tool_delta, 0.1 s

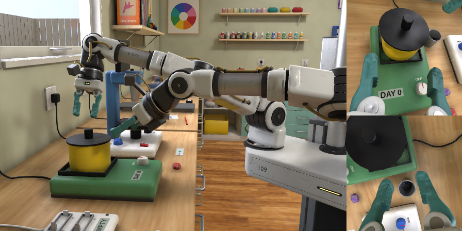R -246 182 883, -11 93 -36, -99 -9 7, 33. L -116 196 763, -73 60 31, 39 0 92, 72. Camera 365, 0 21 98, 100 -1 0

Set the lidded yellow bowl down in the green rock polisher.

R499498498501500500500 L500501498500500500500
